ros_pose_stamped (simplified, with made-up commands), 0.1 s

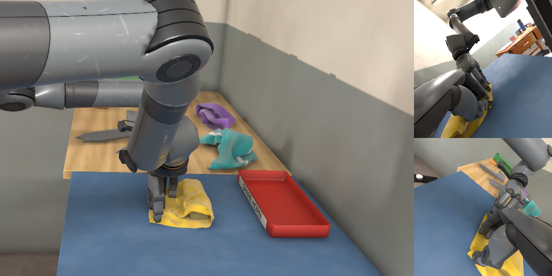R 507 178 16, 1 0 -100, 25 97 1, 37, tips 16 19 124, 26 73 125, 6 72 125, -13 40 66. L 530 274 23, -10 -44 -89, 16 88 -45, 0, tips 19 -48 118, 25 -60 125, 6 -54 122, -14 -42 57. Camera 183 -753 494, 39 87 -30, 92 -38 10
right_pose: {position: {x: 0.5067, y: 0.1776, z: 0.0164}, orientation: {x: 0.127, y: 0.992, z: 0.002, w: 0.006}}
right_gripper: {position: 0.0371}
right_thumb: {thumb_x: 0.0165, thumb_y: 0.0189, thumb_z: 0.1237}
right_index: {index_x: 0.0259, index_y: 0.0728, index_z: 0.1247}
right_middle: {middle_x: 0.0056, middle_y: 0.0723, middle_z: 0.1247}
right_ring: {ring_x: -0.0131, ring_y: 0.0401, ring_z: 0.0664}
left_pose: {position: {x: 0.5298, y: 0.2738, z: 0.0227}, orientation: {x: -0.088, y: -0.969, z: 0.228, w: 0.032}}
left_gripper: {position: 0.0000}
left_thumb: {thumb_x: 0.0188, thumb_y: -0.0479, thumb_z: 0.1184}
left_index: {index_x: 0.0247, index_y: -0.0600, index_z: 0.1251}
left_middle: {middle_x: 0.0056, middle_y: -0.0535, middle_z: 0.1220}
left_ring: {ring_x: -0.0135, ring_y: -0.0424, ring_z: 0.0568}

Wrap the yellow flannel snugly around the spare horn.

right_pose: {position: {x: 0.5077, y: 0.1792, z: 0.0093}, orientation: {x: 0.127, y: 0.992, z: 0.006, w: 0.004}}
right_gripper: {position: 0.0196}
right_thumb: {thumb_x: 0.0165, thumb_y: 0.0239, thumb_z: 0.1237}
right_index: {index_x: 0.0259, index_y: 0.0680, index_z: 0.1247}
right_middle: {middle_x: 0.0056, middle_y: 0.0675, middle_z: 0.1247}
right_ring: {ring_x: -0.0131, ring_y: 0.0401, ring_z: 0.0663}
left_pose: {position: {x: 0.5309, y: 0.2745, z: 0.0217}, orientation: {x: -0.088, y: -0.969, z: 0.228, w: 0.032}}
left_thumb: {thumb_x: 0.0208, thumb_y: -0.0659, thumb_z: 0.1090}
left_index: {index_x: 0.0227, index_y: -0.0399, index_z: 0.1168}
left_middle: {middle_x: 0.0056, middle_y: -0.0430, middle_z: 0.1160}
left_ring: {ring_x: -0.0133, ring_y: -0.0417, ring_z: 0.0569}
